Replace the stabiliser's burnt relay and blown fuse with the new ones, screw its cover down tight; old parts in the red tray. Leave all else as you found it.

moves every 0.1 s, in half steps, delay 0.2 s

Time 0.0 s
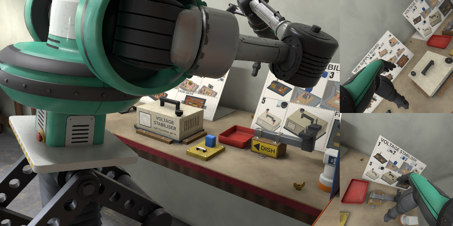C519 R575552502500600499585500552096t515488623i521606624m504606625r487607622l472604602e560525407 L478552567500600500415500448096t515512623i521394624m504394625r487393622l472396602e404560521

hold
B500502501
B499507504
B498514508
B497522513
B496529517
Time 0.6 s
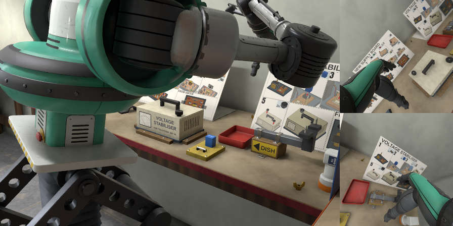C519 R574552503500600499585501553096t515488623i521606624m504606625r487607622l472604602e560525408 L476552568500600500415500447096t515512623i521394624m504394625r487393622l472396602e403560522

B494536520
B493541523
B493546526
B492550529
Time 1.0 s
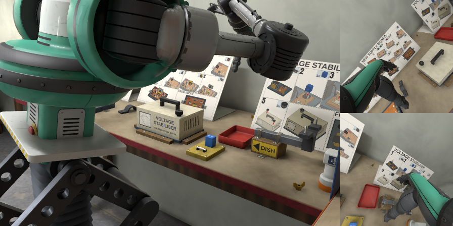C519 R561552519500600499582501557096t515488623i521606624m504606625r487607622l472604602e553525421 L460552580500600500418500443096t515512623i521394624m504394625r487393622l472396602e391560528

B491553531
B491555532
R497498500 B491556532
B491556532
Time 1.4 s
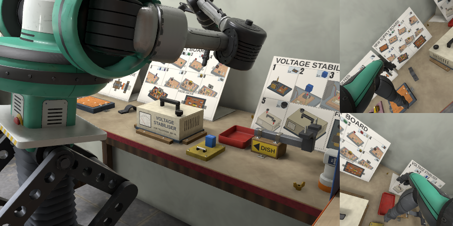C519 R539552544500600499577501564096t515488623i521606624m504606625r487607622l472604602e539525444 L433552595500600500423500437096t515512623i521394624m504394625r487393622l472396602e370560538

B491555532
B491553530
B492549528
B493545526
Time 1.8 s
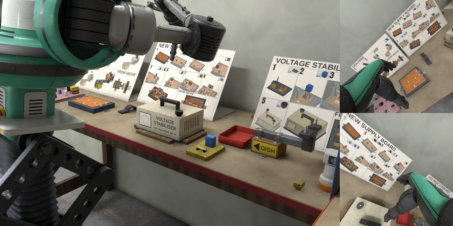C519 R512552569500600499571501570096t515488623i521606624m504606625r487607622l472604602e521525470 L401552610500600500429500430096t515512623i521394624m504394625r487393622l472396602e344560547

B494540523
B495534519
B496528516
B497521512
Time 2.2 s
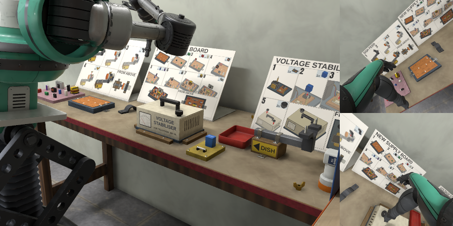C519 R489552586501600499566500575096t515488623i521606624m504606625r487607622l472604602e505525489 L376552620500600500434500425096t515512623i521394624m504394625r487393622l472396602e322560553

B498513508
hold
L505496497
hold
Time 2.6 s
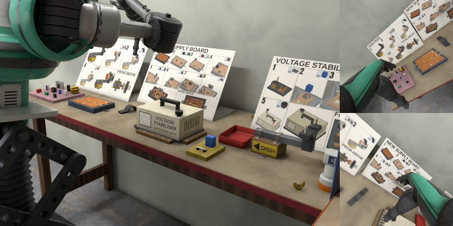C519 R479552593501600499564500577096t515488623i521606624m504606625r487607622l472604602e496525498 L365553623500600500436500423096t515512623i521394624m504394625r487393622l472396602e312560555

hold
hold
hold
hold
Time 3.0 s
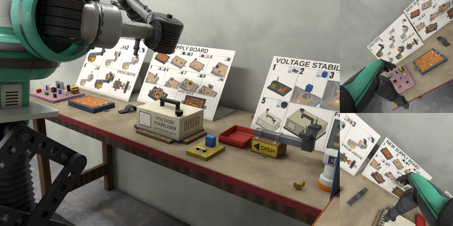C519 R479552593500600499564500577096t515488623i521606624m504606625r487607622l472604602e496525498 L365552623500600500436500423096t515512623i521394624m504394625r487393622l472396602e311560555

hold
hold
Rr500499500
Ri501500500m501500500r500480501l501492504
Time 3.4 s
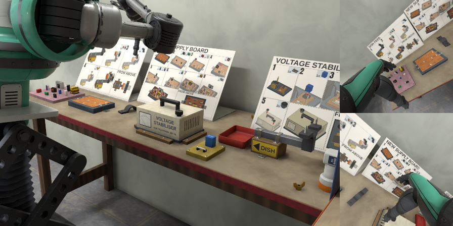C519 R479552593500600499564500577096t515488623i521606624m504606625r487607622l472604602e496525498 L365552623500600500436500423096t515512623i521394624m504394625r487393622l472396602e311560555

Ri502500500m502500500r501448487l503463506
Rr502437457l507439486
Ri502500500r502457447l506446460
Rr502485460l505473455
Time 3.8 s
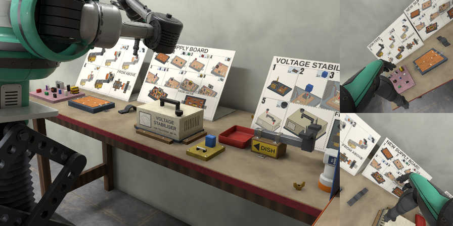C519 R479552593500600499564500577096t515488623i522605624m505606625r488568617l473580609e496525498 L365552623500600500436500423096t515512623i521394624m504394625r487393622l472396602e311560555

Rr501499486l501496473
Rr500500498l500500491
R500500497t500502501i500494501m500497500r500501497l500500495
R507502483500502500500t500508501i500489501m500492500
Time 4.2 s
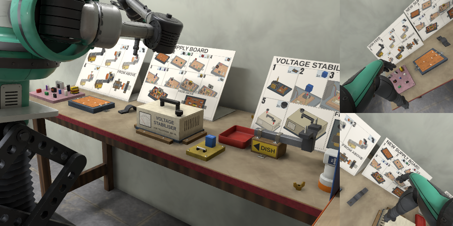C519 R479552593500600499564500577096t515488623i524605624m506606625r490540569l479539564e496525498 L365552623500600500436500423096t515512623i521394624m504394625r487393622l472396602e311560555

R518506463500504500500t500511501i500486501m500488500
R530512439500506500500t500512501i500488500m500488500
R538516419500508500500t500512500i500489500m500488500
R541518407500510500500t500512500i500489500m500488500
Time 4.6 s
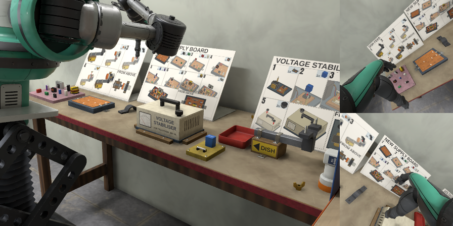C519 R481553588501600499565500576083t515497624i524592626m506597625r490541566l479539560e498526495 L365552623500600500436500423096t515512623i521394624m504394625r487393622l472396602e311560555

R544518403500510500500t500512500i500489500m500488500e543512408
R545518401500510500500t500512500i500488500m501488500
R545520401498512501500t500511500i500495500m501488500
R545520401498512501500t500509500i500495500m500495500
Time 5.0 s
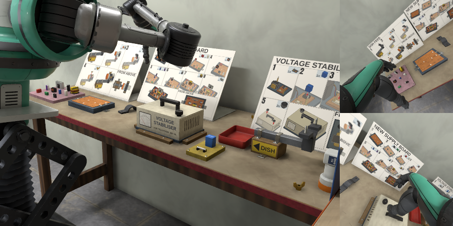C519 R490557569501600500570499572054t515511625i524578626m506582625r490541566l479539560e507530479 L365552623500600500436500423096t515512623i521394624m504394625r487393622l472396602e311560555

R545520401498510501500t500502500m500495500
R545520401500510500500t500503500
R546520403500510500500t500503499i500497499m500497499e506482388
R543526408498510501500t500511498i499494499m500494499r500500498l500501498e498476394
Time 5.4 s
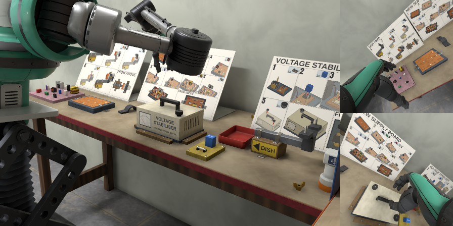C519 R499561549500600500575500566037t515520625i524572626m506573625r490541566l479539560e512532458 L365552623500600500436500423096t515512623i521394624m504394625r487393622l472396602e311560555

R536532420498508501500t500501500i499500500m499500500r500499500l500501500
R523534449i500502501m500501501r500500501
R511532475500502500500r500500501l501500501
R503520493i501501500
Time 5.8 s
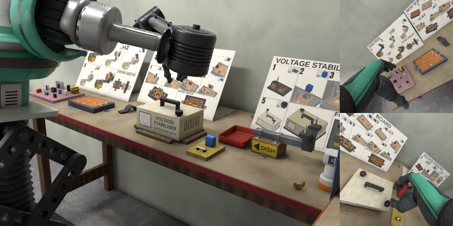C519 R507567531500600500579500561028t515526624i523569625m506569625r490540565l478540559e512528436 L365552623500600500436500423096t515512623i521394624m504394625r487393622l472396602e311559555

R502508499
hold
hold
R502516496
R504536492
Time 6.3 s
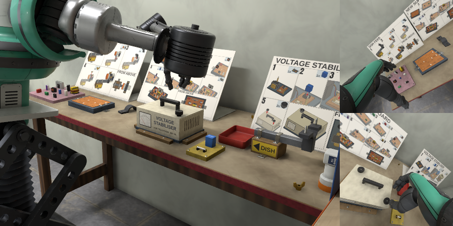C519 R508570530500600501579500561033t515523624i524571625m506571626r490540566l479539560e511528432 L365552623500600500436500423096t515512623i521394624m504394625r487393622l472396602e311560555

R508560487
R510574486497502500500
R510572486
R506560491500500500500
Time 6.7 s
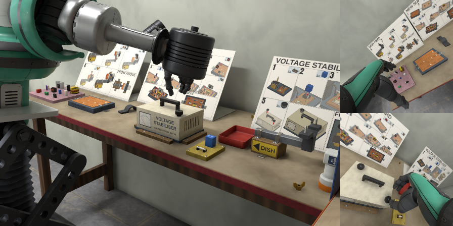C519 R508577528500600500579500561033t515523624i524571625m506571626r490540566l479539560e510529430 L365552623500600500436500423096t515512623i521394624m504394625r487393622l472396602e311560555

R504544495
R500532497
R500516500
R500506500
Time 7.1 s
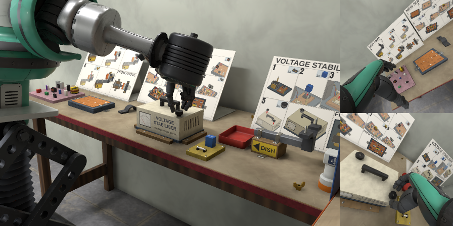C519 R510590526500600499580500561033t515523624i524571625m506571626r490540566l479539560e509532428 L365552623500600500436500423096t515512623i521394624m504394625r487393622l472396602e311560555

hold
hold
Rt500503500i500497500m500496500
R500498500500498500500t500505500i500495500m500494500
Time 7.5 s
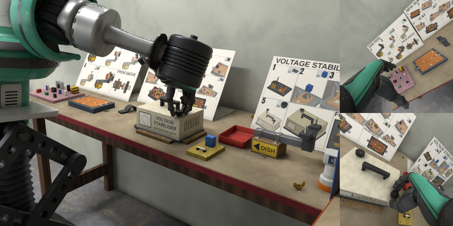C519 R510592526500600500580500561033t515523624i524571625m506571626r490540566l479539560e509532428 L365552623500600500436500423096t515512623i521394624m504394625r487393622l472396602e311560555

R500498500500496500500t500505500i500495500
R500498500500494500500t500505500i500495500m500494500
R500498500500492500500t500504500i500495500m500494500
R500498500500488500500t500499500i500495500m500494500
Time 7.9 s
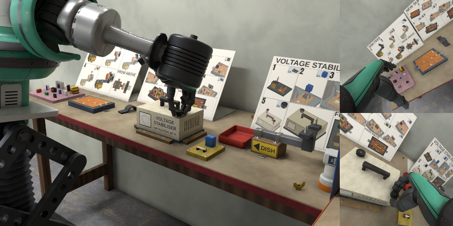C519 R510592526500600500578500562024t515527624i524566625m506565626r490540566l479539560e509532428 L365552623500600500436500423096t515512623i521394624m504394625r487393622l472396602e311560555

R500500500500478500500i500494500m500499499
R499500498500464500500t500511497i499495498m500494497r500500499l500500499
R496500498500438500500t501523493i498492497m499490495r500500497l500500497
R496502498498414501500t502531489i497488495m499486494
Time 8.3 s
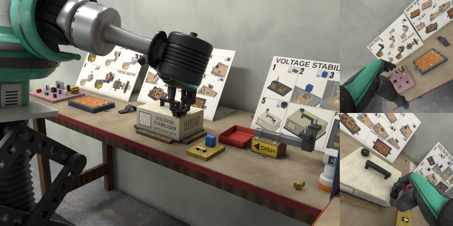C519 R510592526500600499570500571021t516526625i524562626m506562626r490540566l479539560e508531426 L365552623500600500436500423096t515512623i521394624m504394625r487393622l472396602e311560555

R499500498498408501500t502528489i497486495r500500497
R499500498501412502500t502526490m500485493r500500497l501500498
R499502498501416502500l501501498
R499500498500416500500r500500497l501501498
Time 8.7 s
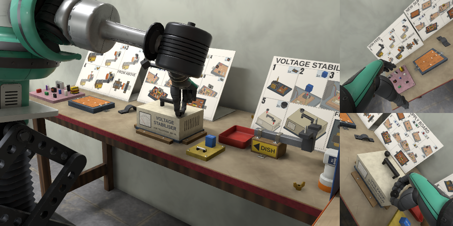C519 R510592526500600498522502598017t516531624i523563625m506562626r490540563l479540557e507526421 L365552623500600500436500423096t515512623i521394624m504394625r487393622l472396602e311560555

R499500498500416500500r500500497l500500498e512508531
R499502498501412502500
R499502498500400503500r500501497l500500498
R499500498498390501500
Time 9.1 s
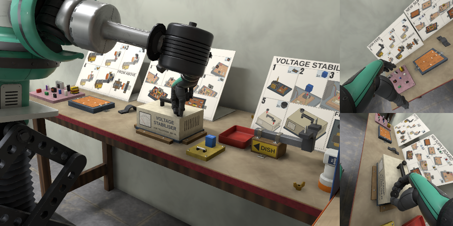C519 R510592526501600499464501593017t515531624i523563625m506562626r491540559l479540554e509526423 L365552623500600500436500423096t515512623i521394624m504394625r487393622l472396602e311560555

R498500497498386501500
R498502497500386500500r499501499l500501499
R498502497500386500500e504514605
R499502498499384498500
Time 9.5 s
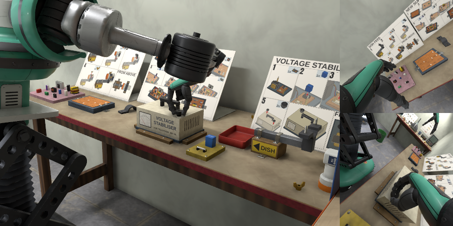C519 R510592526500600500409500542017t515530624i523562625m506562626r491541557l479540552e512532438 L365552623500600500436500423096t515512623i521394624m504394625r487393622l472396602e311560555

R499502498497384500500i499488496m499486494r500501499l500501499
R499500498497392500500e493494583
R499500498498412497500e497478558
R499500498498438497500e501472539
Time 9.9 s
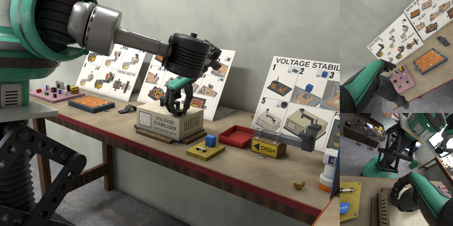C519 R510592526499600500407499464017t514529624i524561625m506561625r490542556l478542551e511534459 L365552623500600500436500423096t515512623i521394624m504394625r487393622l472396602e311559555

R499500498499468498500
Rt503529489r500501500
hold
hold
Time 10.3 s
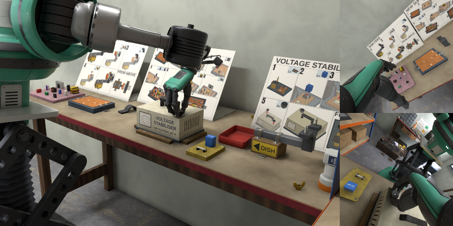C519 R510592526499600500427499432017t515529624i524561625m506561625r490542556l478542551e511530467 L365552623500600500436500423096t515512623i521394624m504394625r487393622l472396602e311560555

R499500498500504497500t502519494i498493497m500492496
R499500498500510497500t500505499i500498499m500498499
R500500497499528498500t500499500i500501500m500501500
R502500499500550500500t500499500i500501500m500501500
R502500499502580499500t501499500i500502500m500502500e508500450
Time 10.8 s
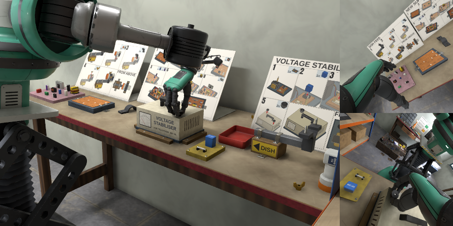C519 R510592526500600500425500434018t515528624i524562625m506561625r490543556l478542551e511530467 L365552623500600500436500423096t515512623i521394624m504394625r487393622l472396602e311560555

R502500499502604499500t501498500i500503500m500502500
R502498499502616499500t501495499i500507500m500507499r500499502l500499501
R502500499500618500500t501496500m500507500r500498505l501497503
R502500499500618500500t500498500m500505500r500499504l500499504e499482392
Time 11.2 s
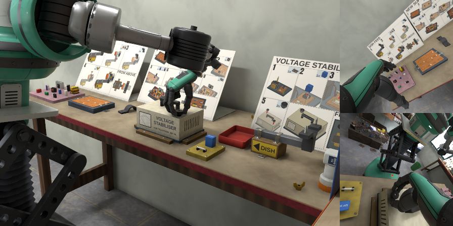C519 R510592526500600499402500478023t515526625i525564625m506564626r490543556l478542551e512531458 L365552623500600500436500423096t515512623i521394624m504394625r487393622l472396602e311559555

R502500499502620499500t500501500i499502500r500499507l500499503
R502498499503620498500r500499505l500501504
R500496500504616499500t500501500r500499505l501499504
R500498500504604499500l501499504
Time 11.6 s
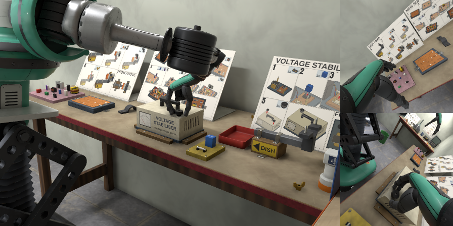C519 R510592526500600498418502557033t515522624i524570625m506570625r490541561l478540555e512528438 L365552623500600500436500423096t515512623i521394624m504394625r487393622l472396602e311560555

R498498501503592500500
R498498501502584499500
R498498501502582499500
R498498501503580498500
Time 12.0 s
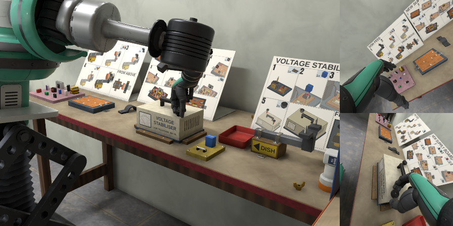C519 R510592526500600498478502598032t515523624i523570625m506570625r490540566l479539559e509524423 L365552623500600500436500423096t515512623i521394624m504394625r487393622l472396602e311560555

R498498501503584498500
R500498503502594499500
R501496504502602499500
R501496504502610499500
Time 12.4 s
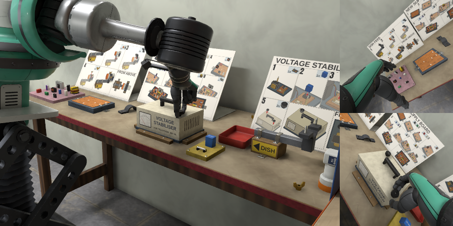C519 R510592525499600498535502594032t515523624i523570625m506570625r490540566l479539559e508524421 L365552623500600500436500423096t515512623i521394624m504394625r487393622l472396602e311560555

R500498503500612497500e514546586
R498498501500594497500
R498498501499570498500
R499500498499540498500
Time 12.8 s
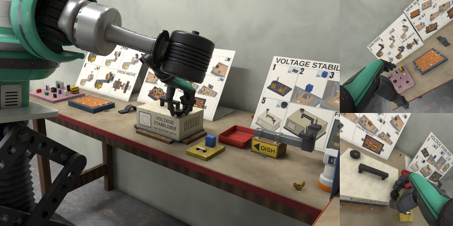C519 R510592526499600500589501545032t515523624i523570625m506570625r490540566l479539559e510532433 L365552623500600500436500423096t515512623i521394624m504394625r487393622l472396602e311560555

R500498500
hold
hold
R500500500498496501500t500503500i500498500m500497500
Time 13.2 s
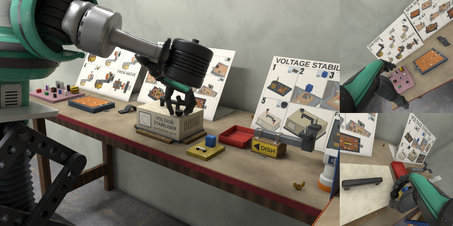C519 R510592526500600500599500513032t515523624i523570625m506570625r490540566l479539559e511536441 L365552623500600500436500423096t515512623i521394624m504394625r487393622l472396602e311560555

R500500500498494501500t500505500i500496500m500495500
R500498500500492500500m500495500
R500498500500488500500t500504500i500496500m500495500
R500498500500478500500t500504500i500496500m500495500
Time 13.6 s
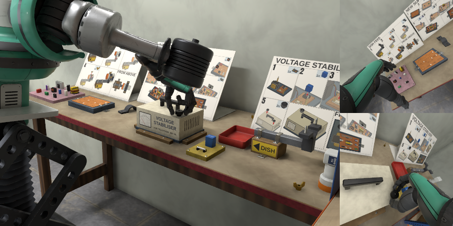C519 R510592526500600499599500515027t515526624i523569625m506568625r490540566l479539559e511536441 L365552623500600500436500423096t515512623i521394624m504394625r487393622l472396602e311560555

R500500500500462500500t500499500i500496500m500495500
R500500500500432500500t500499500i500496501m500500499
R499500498500402500500i500496500
R498500497500390500500t499502500i500499500m500499500
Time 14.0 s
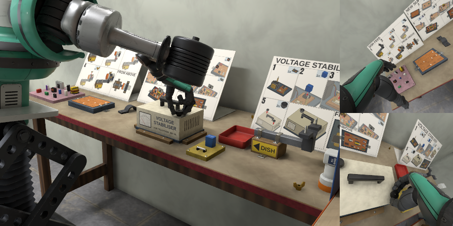C519 R510592526500600499595500531021t515528625i524564625m506563626r490540566l479539559e511534437 L365552623500600500436500423096t515512623i521394624m504394625r487393622l472396602e311560555

R498500497500390500500t500507498i500498498m500495499r500500499
R499500498501398502500t501512497i499494498m500493498r500500497l500500498
R499500498501410502500t501515496i499492498m500492497
R499500498501416502500i499492498m500492497r500500497l501500497
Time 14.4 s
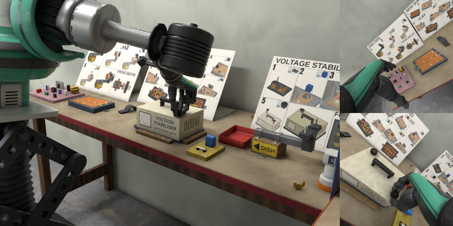C519 R510592526500600498552501586020t515528625i524564626m506563626r490540566l479539559e509526423 L365552623500600500436500423096t515512623i521394624m504394625r487393622l472396602e311560555

R499500498501418502500t500513496r500500497
R499500498501418502500l501501498e510500525
R499500498500416503500r500500497l500500498
R499498498498404501500
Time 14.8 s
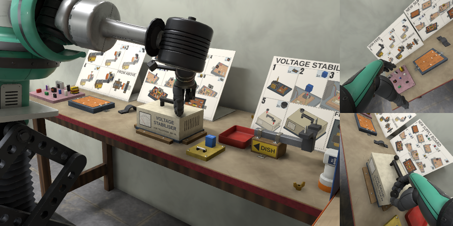C519 R510592526501600499493501600018t516530624i524563626m506562625r490540562l479539556e508523422 L365552623500600500436500423096t515512623i521394624m504394625r487393622l472396602e311560555

R499498498498390501500r500500497l500500498
R499498498500382503500
R499498498500382503500r499501498l500501498
R499498498500382500500e508516607
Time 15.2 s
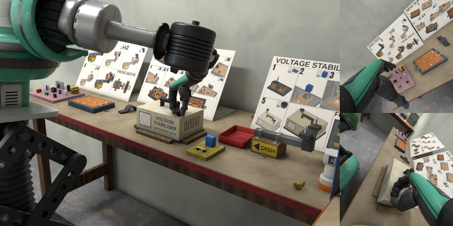C519 R510592526501600499433501574018t515530624i524563626m506563625r491540559l479539554e511527432 L365552623500600500436500423096t515512623i521394624m504394625r487393622l472396602e311560555

R499498498499382498500
R499498498499380498500t502513497r500501499l500501499
R499498498497384500500
R499498498497406500500e492492567
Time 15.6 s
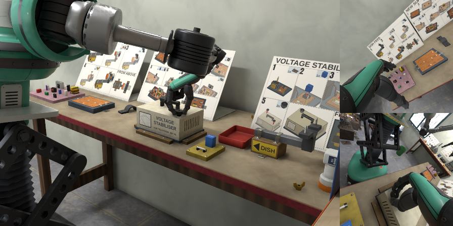C519 R510592526500600500400500500018t515530624i524562625m506562625r490541558l479540552e513531453 L365552623500600500436500423096t515512623i521394624m504394625r487393622l472396602e311560555

R500498500499432498500t502514496r500501499l500501499
R502498499499462498500t501512497i499495499m500494498e498482521
Rt500510497i499496498m500495498r500501499
R500498497500498500500
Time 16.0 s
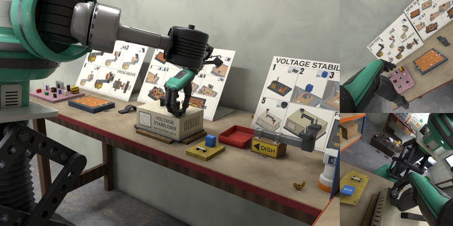C519 R510592526500600500422500437018t516529624i524562625m506561625r490542557l478541551e511530467 L365552623500600500436500423096t515512623i521394624m504394625r487393622l472396602e311560555

Rt500511497i499495498
Rt501513497i499494499m500494498
R500498500t501510497i499496499m500495498
R500498500500504500500t500503499i500498499m500498499
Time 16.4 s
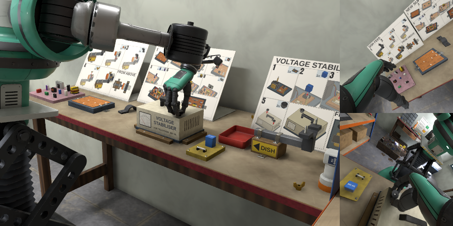C519 R510592526500600500427500432018t515529624i524562625m506562625r490543556l478542551e511529468 L365552623500600500436500423096t515512623i521394624m504394625r487393622l472396602e311560555

R500500500500510500500t500499500i500501500m500501500
R502500499500528500500t500498500i500501500
R500498500500548500500t500498500i500502500m500502500
R499500498500578500500t500498500i500503500m500502500
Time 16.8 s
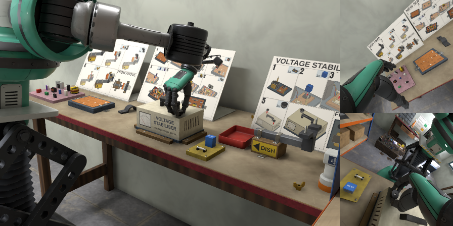C519 R510592526500600500423500436021t515527624i524563625m506563626r490543556l478542551e511529467 L365552623500600500436500423096t515512623i521394624m504394625r487393622l472396602e311560555

R499500498500602500500t500496500i500505500m500506500r500499502l500499501
R500500497500614500500t500497500m500506500r500497503e509496405
R502498499502616499500t500498500r500498506l500499504
R500500500503618500500i500502500r500499504l501497504
